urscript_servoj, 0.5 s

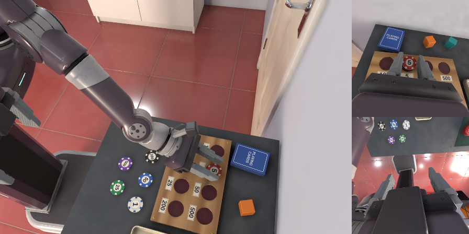R joints -8 -10 13 123 0 54 8, 315 -154 1100, 0 0 -100, 0 -100 0, 94. L joints -27 49 73 12 56 -16 134, 647 -58 843, 81 -17 -56, -20 -98 1, 38. Torso joints 718. Camera 626 -296 1466, -13 52 -85, 99 13 -7
servoj([-0.1364, -0.1732, 0.2275, 2.1404, 0.0004, 0.9472, 0.1362]) # right
rq_move(0) # right
servoj([-0.4764, 0.8612, 1.2665, 0.2088, 0.9763, -0.2707, 2.3436]) # left
rq_move(151) # left
set_torso([0.718])

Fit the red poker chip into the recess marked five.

servoj([-0.1371, -0.1728, 0.2284, 2.1420, -0.0006, 0.9448, 0.1375]) # right
servoj([-0.4697, 0.8637, 1.2777, 0.1951, 0.9682, -0.2694, 2.3482]) # left
rq_move(159) # left
